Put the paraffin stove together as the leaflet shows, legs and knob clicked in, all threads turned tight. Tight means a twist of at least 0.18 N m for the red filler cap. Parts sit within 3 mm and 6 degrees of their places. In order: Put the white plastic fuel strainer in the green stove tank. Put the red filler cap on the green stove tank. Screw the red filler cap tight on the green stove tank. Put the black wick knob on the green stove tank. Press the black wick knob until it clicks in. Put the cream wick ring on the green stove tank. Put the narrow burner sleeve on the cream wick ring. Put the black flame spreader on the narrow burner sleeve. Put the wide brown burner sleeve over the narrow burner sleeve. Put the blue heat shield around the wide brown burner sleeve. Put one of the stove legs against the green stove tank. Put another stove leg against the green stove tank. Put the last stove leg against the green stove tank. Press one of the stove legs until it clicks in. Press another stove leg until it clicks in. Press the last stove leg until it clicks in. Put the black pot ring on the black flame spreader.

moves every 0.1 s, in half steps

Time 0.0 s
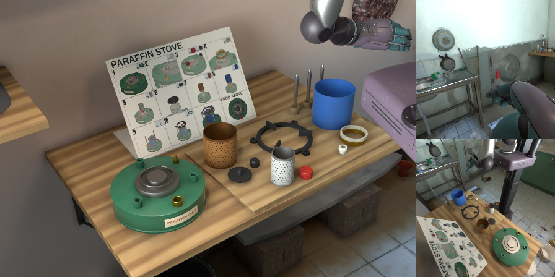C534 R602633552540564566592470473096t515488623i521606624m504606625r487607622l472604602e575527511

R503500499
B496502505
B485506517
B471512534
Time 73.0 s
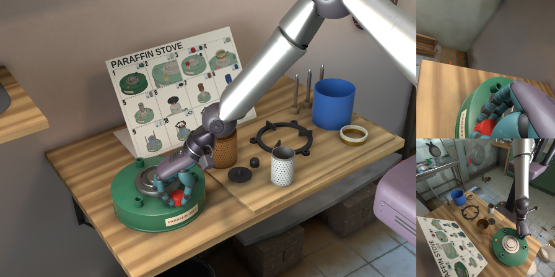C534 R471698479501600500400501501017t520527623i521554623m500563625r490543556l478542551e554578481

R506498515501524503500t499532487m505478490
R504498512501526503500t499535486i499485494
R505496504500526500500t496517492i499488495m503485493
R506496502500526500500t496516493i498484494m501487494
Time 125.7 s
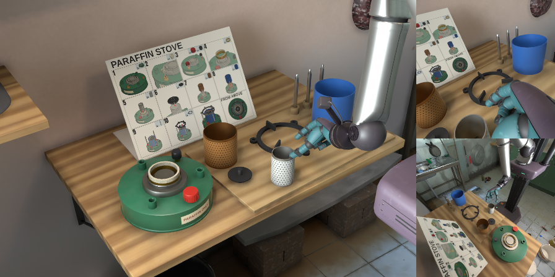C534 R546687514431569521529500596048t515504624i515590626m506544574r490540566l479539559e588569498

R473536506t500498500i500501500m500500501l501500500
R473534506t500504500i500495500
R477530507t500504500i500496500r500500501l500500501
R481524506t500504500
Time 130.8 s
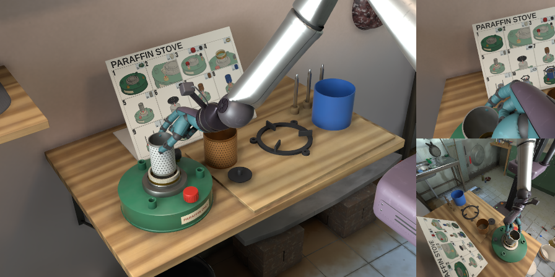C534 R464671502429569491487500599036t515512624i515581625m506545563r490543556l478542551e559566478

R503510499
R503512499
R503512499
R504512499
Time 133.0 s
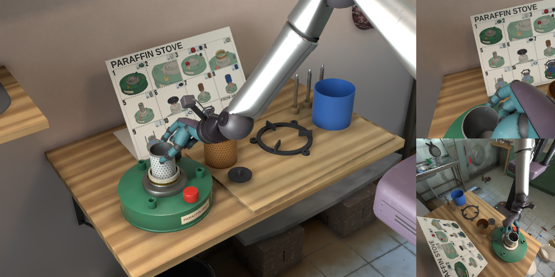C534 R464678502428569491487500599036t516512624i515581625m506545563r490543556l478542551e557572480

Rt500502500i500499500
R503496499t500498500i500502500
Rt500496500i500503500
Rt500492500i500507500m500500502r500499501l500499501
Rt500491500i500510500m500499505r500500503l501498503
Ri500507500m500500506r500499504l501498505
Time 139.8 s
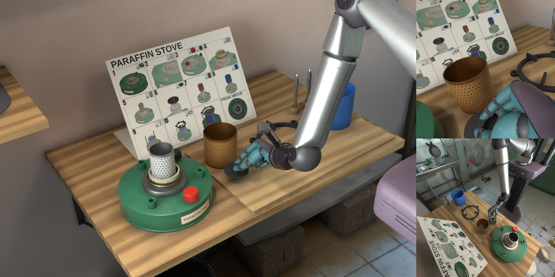C534 R509703518426567511515500599001t515535624i516559625m507544565r491541557l479541552e572589500

R449404439500488500500m500501498r499501499l500501498
R446398434500488500500
R445396431500486500500
R445396429500486500500m500501499r500502499
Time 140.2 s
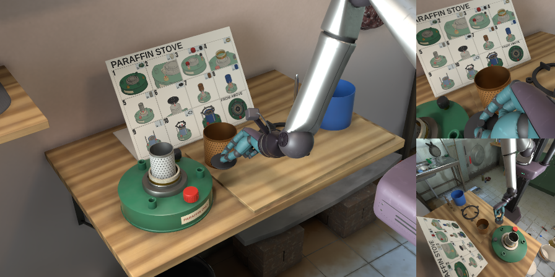C534 R500687508426567506508500600002t515535624i516559625m507545563r490541556l478542551e570575493

R445396429500486500500
R440396434502486501500
R433402440500486500500
R416416460499484502500
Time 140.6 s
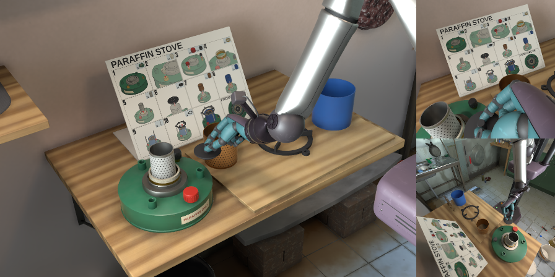C534 R491671498426567501501500600002t515535624i516559625m507545563r490543556l478542550e569562483

R400436484499484502500
R396462510499484502500
R400486528500486500500
R415504535500488500500
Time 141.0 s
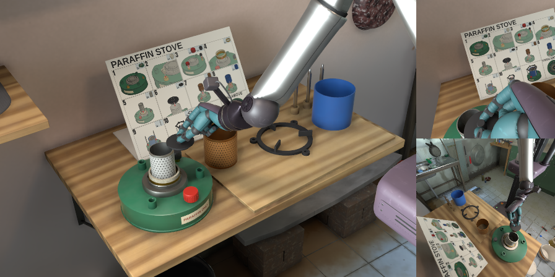C534 R475664497426567494492500600002t515535624i516559625m507545563r490543556l478542550e567560479

R432512534
R452518524500494500500
R472522516
R486516510
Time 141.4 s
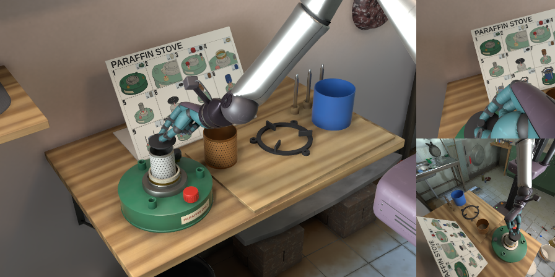C534 R465667501426567491488500599002t515535624i516559625m507545563r490543556l478542550e563565480

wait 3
R503498499
hold
hold
R503502499
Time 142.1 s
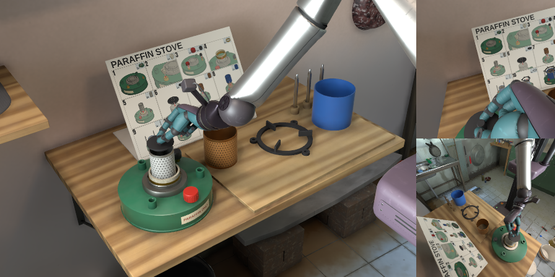C534 R464668502426567491488500599002t515535624i516559625m507545563r490543556l478542550e562567481

R503506497
R503510497
R503512499
R504514499
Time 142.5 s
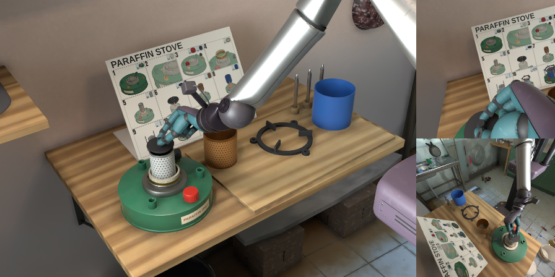C534 R464670501426567491488500599002t515535624i516559625m507545563r490543556l478542550e561568481

R504514499
R504512499
R503512499
R503512499
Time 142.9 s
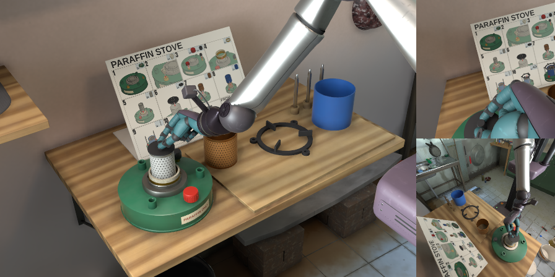C534 R464672501426567491488500599002t515535624i516559625m507545563r490543556l478542550e560570482

R503512499
R503498499
Rt499511496
hold
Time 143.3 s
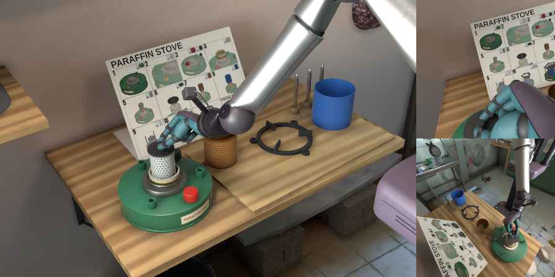C534 R464673502426567491488500599002t516535624i516559625m507545563r490543556l478542550e560570482

hold
hold
hold
R504496499t500509497i502491497
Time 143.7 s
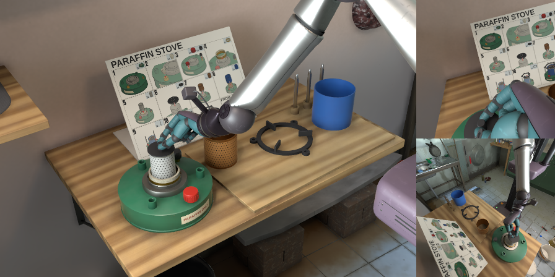C534 R464673501426567491488500599002t515535624i516559625m507545563r490543556l478542550e560570482

Rt500504499i501496499
Rt500499500i500501500
R502496501t500498500i499503500
Rt500496500i499504500
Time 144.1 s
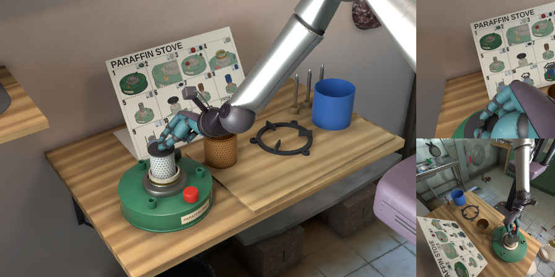C534 R464673501426567491488500599005t515534624i516561625m507545563r490543556l478542550e560570482

Rt500496500i499504500
Rt500496500i500502500m500500502r500499501l500499501
Rt500497500i500501500m500501504r500499502l501497503
Rm500499505r500498506l500499504
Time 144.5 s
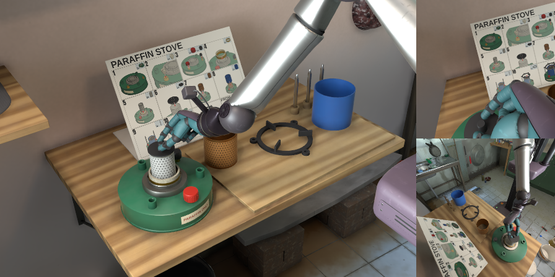C534 R464672502426567491488500599011t515529624i515565625m507545564r490542556l478541551e560570482

Ri500501500m500498507r500499504l500499503
R504496499t500494500i500506500l500499505
R516482501t500482500i500517500m499501503r500498503l501499504
R534470507499502502500t500472500i500528500m500500502r500498503l501500504
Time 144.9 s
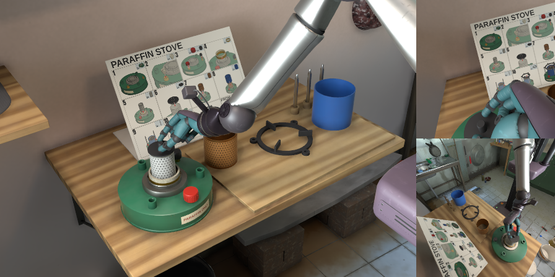C534 R464672502426567491488500599022t515522624i515573626m506544571r490540562l478539557e561569482

R557466525499506502500t500466499i500532499m500500502r500499503
R580474545499512502500i500523498m500499502
R597490564499518502500m500500502r500501501
R610502576501522503500r500501501
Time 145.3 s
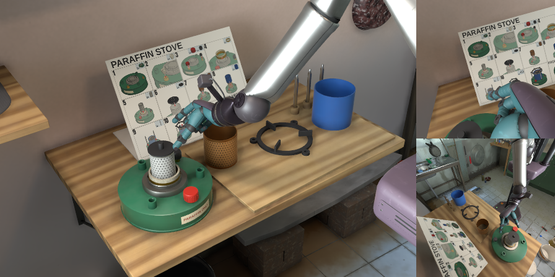C534 R473668506425566494492500600070t515489623i515604624m506543573r490539565l479539559e568564484

R617512581501524503500r500501501
R620516584501524503500
R620518584499522502500
R620520584499522502500
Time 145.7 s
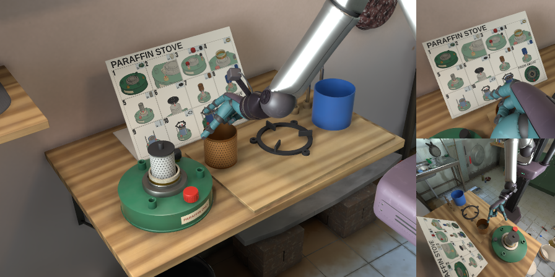C534 R493670521424565505506500600072t515488623i515606624m506544574r490540566l479539560e577564490

R617520581499522502500
R608522576501522503500
R588528565501520503500
R563536552501516503500
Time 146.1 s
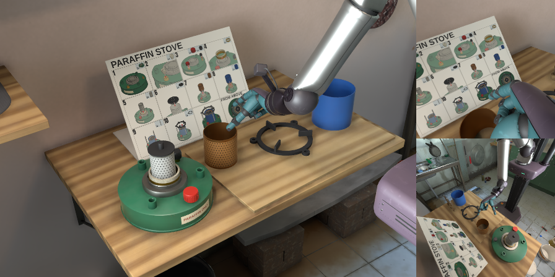C534 R510674534425564514518500598072t515488623i515606624m506544574r490540566l479539560e586565495

R529538535
R503536522
R494524511
R494514504
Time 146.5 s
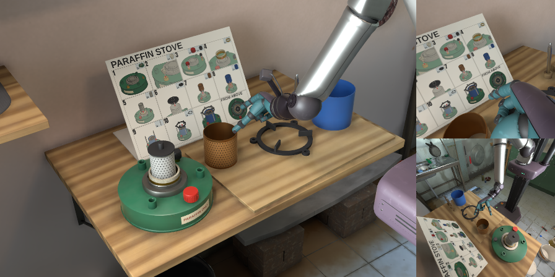C534 R512679539425564517522500598072t515488623i515606624m506544574r490540566l479539560e586571498

hold
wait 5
R501498498
hold
hold
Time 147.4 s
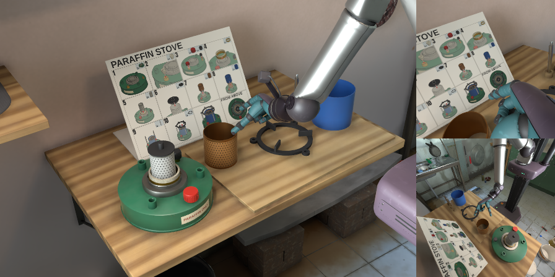C534 R512680539425564517522500598072t515488623i515606624m506544574r490540566l479539560e586572499

Ri500501500
Rt500494498i501507497m499503511r499500504l500500501
Rt499486493i503515492m498523533r498507526l500499512
Rt499481487i505520486m497561538r496539547l497516538
Rt499483486i505515488m499573521r497572538l493557540
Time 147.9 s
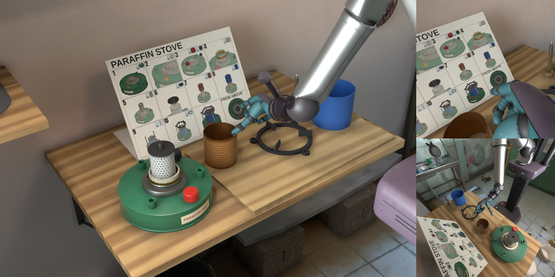C534 R512680539425564517522500598096t514474616i518619617m504569610r489549596l479539578e586572499

Rt500490491i503510490m500561499r499576512l490583510
Rt501495495i501506494r500551491l493566484
Rt501498498m500512495l499526483
Ri500501499r500509495l501506493
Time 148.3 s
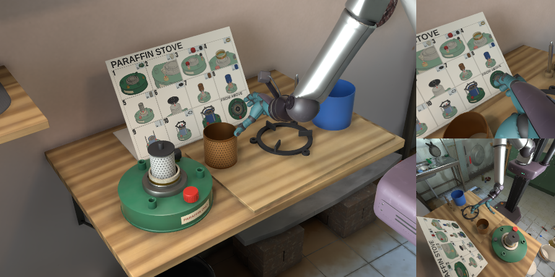C534 R512680539425564517522500598096t515464607i521630607m504629609r488627607l470620589e586572499

R501502498t500506506i500489509m500489509r500490509l502489510
R494508500t500512510i500488510m500488510r500489509l501488510
R487514500t500511508i500488509m500487509r500487509l501494505
R485518501t500509506i500488508m500489507r500494504l500497502
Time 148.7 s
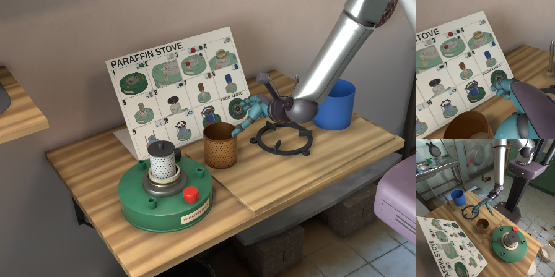C534 R511681539425564517522500598096t515474615i521618617m504618618r488618615l472609599e585573499

R482520503t500506503i500495503m500495503r500495503l500499501
R482518504500502500500t500504502i500495503m500496503r500496503
R482520503t500504502r500496502
R482520503m500499501
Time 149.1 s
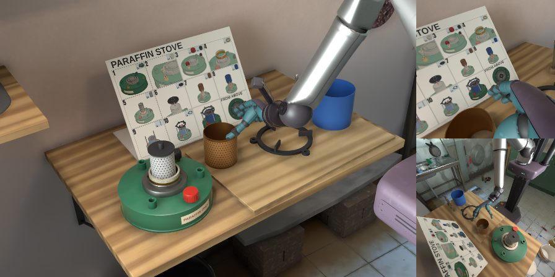C534 R508685540425564517523500597096t515481619i521611621m504611623r488612619l472609599e582576500

R482520503t500501500i500495502m500497501
R484520503t500500501i500499500m500499500
R482520503t500504501i500499500m500499500
R482520503t500502501i500502499m500501500
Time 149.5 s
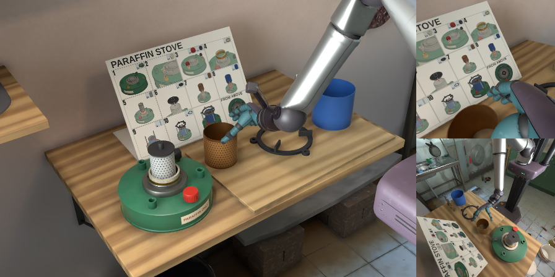C534 R505688541425564518523500597096t515482621i521608622m504610623r488611619l472608600e579580500

R482520503
R484518503
R484518505t500505502i500497502m500494502r500497502l500493504
R484518503i500497502
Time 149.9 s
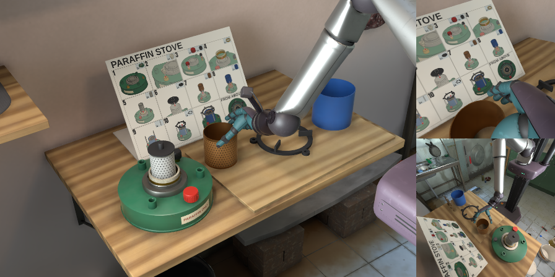C534 R502692541425564518523500597096t515485621i521609622m504609624r488610619l472607601e577584501

R486516504501500498500t500504502i500496502m500495501r500496502l500496503
Rt500502501i500496502m500494500r500496501
Rt500503501m500495500r500496501
Rt500503501i500497501m500494500r500494500
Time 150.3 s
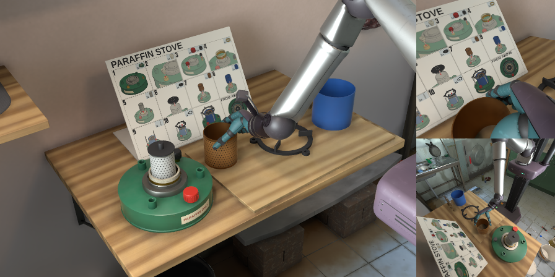C534 R500694542426565518523500597096t515489623i521605624m504601625r488605621l472602603e575586501

Rt500503501i500501499m500494500
Rt500507500i500502499m500499500r500495500
Rt500509502i500496501m500499500r500495500l501494503
Rt500513503i500491503m500496501
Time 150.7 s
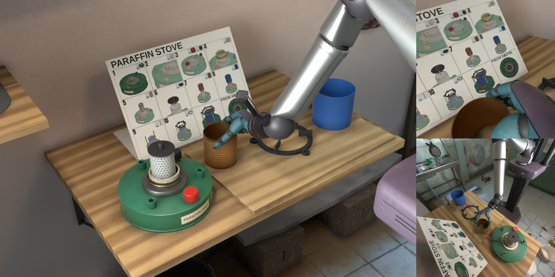C534 R499694542426565518523500597093t515494624i521604624m504600625r488598621l472601604e575586501

R503498499t500516503i500488504m500492501
Rt500517502i500491502
Rr500497501
hold
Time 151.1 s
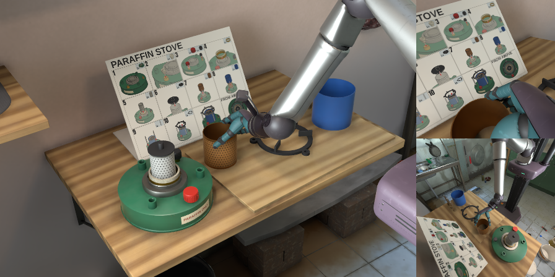C534 R500694542426565518523499597091t514494625i522601626m504598626r488596622l473596606e575586500

R501500498497500501500t501518503i498492502
hold
hold
R499482496
